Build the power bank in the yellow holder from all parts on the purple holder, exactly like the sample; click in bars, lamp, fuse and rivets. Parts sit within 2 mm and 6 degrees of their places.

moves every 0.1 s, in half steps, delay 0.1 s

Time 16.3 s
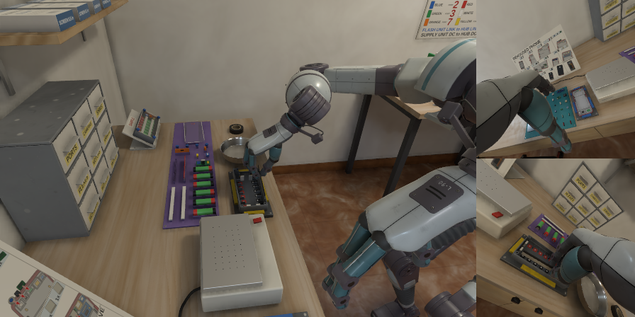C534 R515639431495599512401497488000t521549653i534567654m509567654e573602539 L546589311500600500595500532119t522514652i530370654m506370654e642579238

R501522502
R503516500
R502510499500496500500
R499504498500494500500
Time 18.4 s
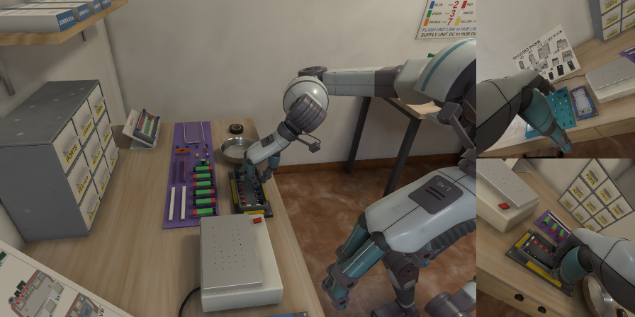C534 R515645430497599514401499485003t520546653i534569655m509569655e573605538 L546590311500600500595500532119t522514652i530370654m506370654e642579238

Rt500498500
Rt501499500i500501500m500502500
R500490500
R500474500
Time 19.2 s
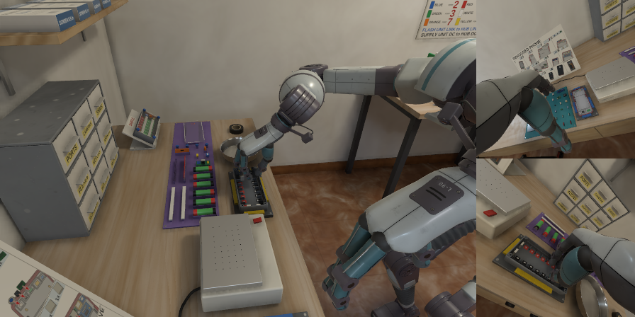C534 R505639435497599512401498486010t521543653i534573654m509573655e574601540 L546590311500600500595500532119t522514652i530370654m506370654e642579238

R376500568491500504500
R375502569490500503500
R375500569491500504500
R375500567489500506500
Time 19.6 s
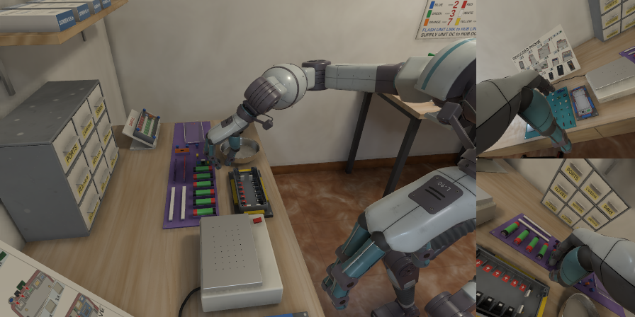C534 R482639447496600507401497486010t521543653i534573654m509574655e576599542 L546590311500600500595500532119t522514652i530370654m506370654e642579238

R378502564490500507500e488498491
R387502563492500506500
R406500551494500505500
R435502537
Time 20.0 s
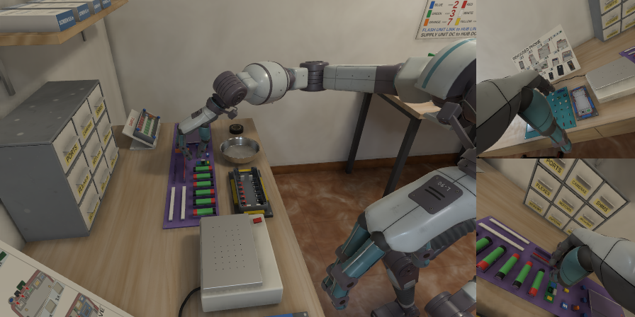C534 R458639459494600501401494486010t521543653i534573654m509574655e573599540 L546590311500600500595500532119t522514652i530370654m506370654e642579238

R463500520498500504500
hold
hold
R500502500
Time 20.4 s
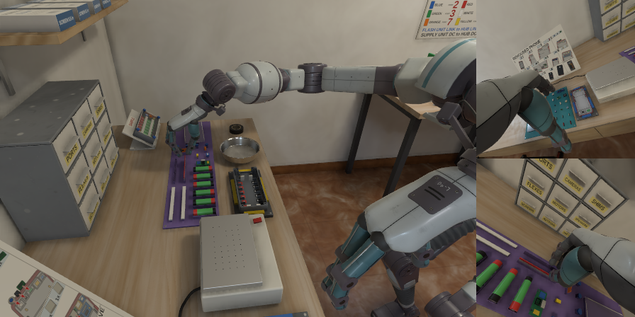C534 R451639462493600499401493486010t521543653i534573654m509574655e571600538 L546590311500600500595500531119t522514652i530370654m506370654e642579238

hold
hold
hold
hold
Re500490503
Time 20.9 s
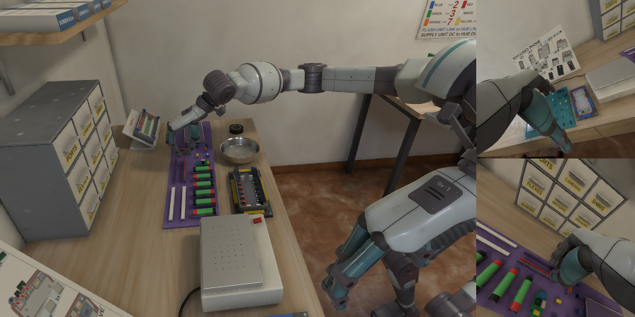C534 R451639462492600499401492486010t521543653i534573654m509574655e572600538 L546590311500600500595500532119t522514652i530370654m506370654e642579238

Re499476506
Re498466507
R500498500e498464507
Re500470507
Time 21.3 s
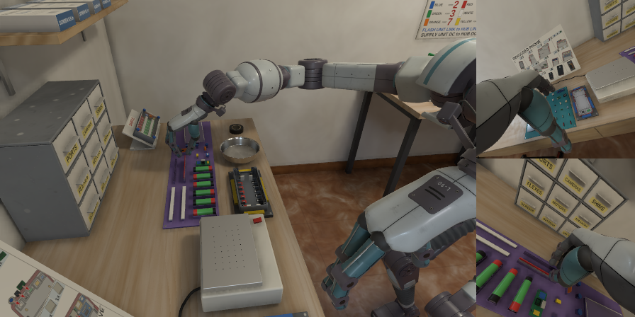C534 R451639462492600499401492486010t521543653i534573654m509574655e571596539 L546590311500600500595500532119t522514652i530370654m506370654e642579238

Re499470506
Re499468506
Re498468504
Re497470502
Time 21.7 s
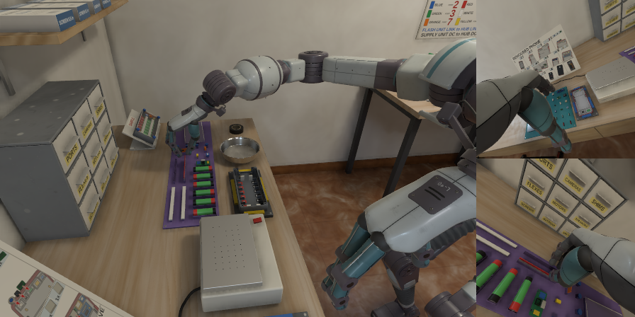C534 R451639462492600499401492486010t521543653i534573654m509574655e571590540 L546590311500600500595500532119t522514652i530370654m506370654e642579238

Re501472504
Re500472503
R500500500e500472503
Re498472501
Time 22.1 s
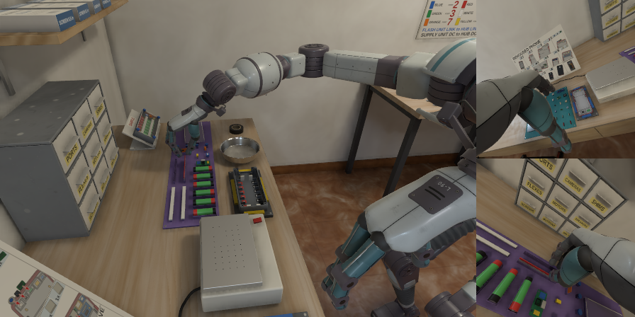C534 R451639462492600499401492486010t521543653i534573654m509574655e571584541 L546590311500600500595500532119t522514652i530370654m506370654e642579238

Re497474500
Re497470500
Re497472500
Re501476502
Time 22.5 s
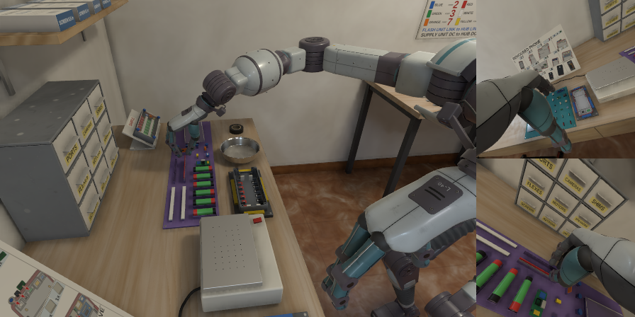C534 R451639462492600499401492486010t521543653i534573654m509574655e570578541 L546590311500600500595500532119t522514652i530370654m506370654e642579238

hold
hold
hold
hold
R500520500
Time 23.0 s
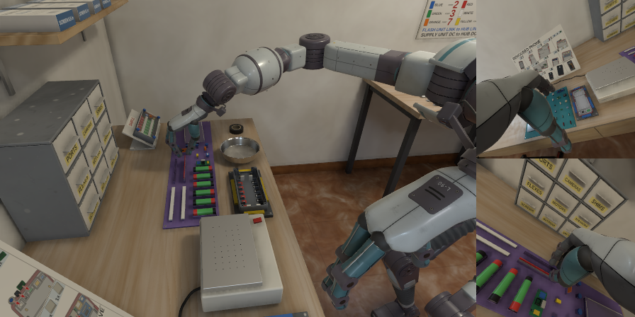C534 R451639462492600499401492486010t521543653i534573654m509574655e570575541 L546590311500600500595500531119t522514652i530370654m506370654e642579238

R500540500
R500550500
R500542500
R500526500
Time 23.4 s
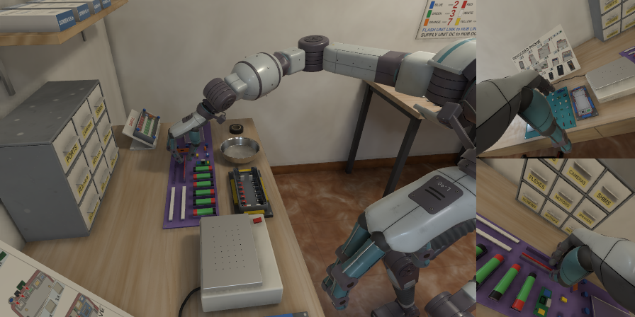C534 R451646462492600499401492486010t521543653i534573654m509574655e570577540 L546590311500600500595500532119t522514652i530370654m506370654e642579238

hold
hold
hold
Rt500502500i499499500m500498500
Rt500505500i499495500m500495500
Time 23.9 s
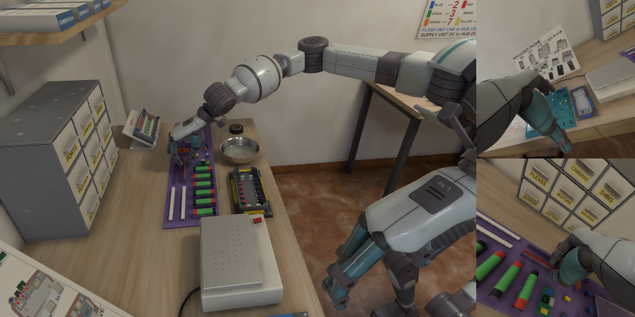C534 R451648462492600499401492486010t521543653i534573654m509573655e569578540 L546590311500600500595500532119t522514652i530370654m506370654e642579238

Ri500495500m500495500
Rt500504500i500495500m500495500
R500498500t500504500i500495500m500495500
R500482500t500501500i500499500m500499500e501488502
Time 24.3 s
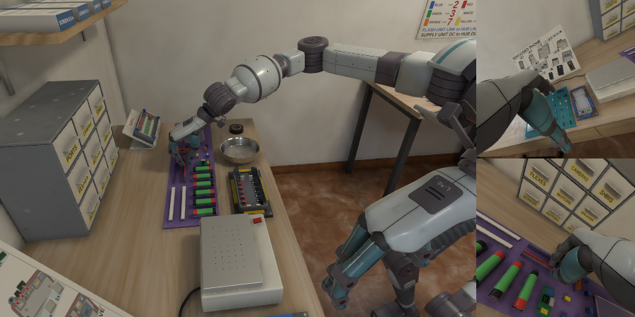C534 R451648462492600499401492486000t521547653i534568655m509568655e569578540 L546590311500600500595500532119t522514652i530370654m506370654e642579238

R505464496t500504499i499498499m500499499
R527448480t501507497i499497498m500498498
R556448458503500500500
R587464437507498500500t501507498i499496499m499496498
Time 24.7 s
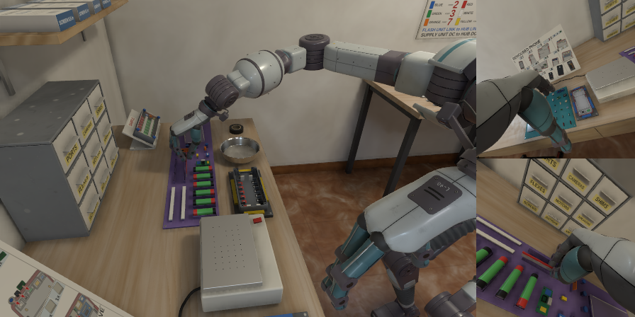C534 R457639458492600500401492486000t521548653i534567654m509567654e571575542 L546590311500600500595500531119t522514652i530370654m506370654e642579238

R607484419507498500500e506490505
R618498411507498500500
R620500410509498498500
R617502412509496498500
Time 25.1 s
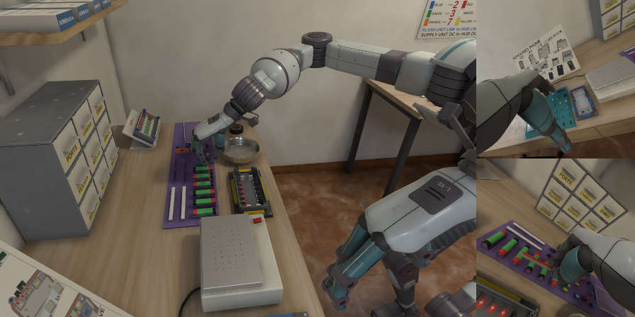C534 R477637444491599504402491485000t521548653i533567655m509567654e573574543 L546590311500600500595500532119t522514652i530370654m506370654e642580238

R605502421506496498500e480496483
R581504441505498496500
R553502460
R526502481503500498500
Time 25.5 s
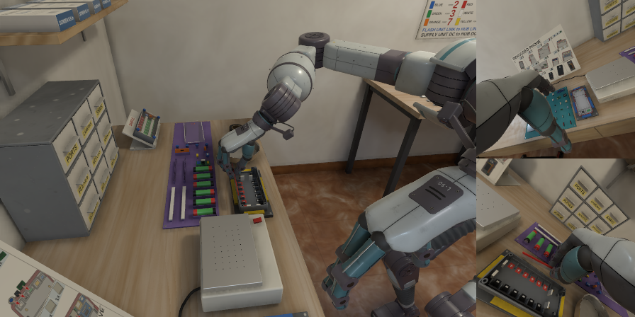C534 R497637430491599508402493483000t521548653i533567655m509567654e569574539 L546590311500600500595500532119t522514652i530370654m506370654e642579238

hold
R502500499
hold
hold
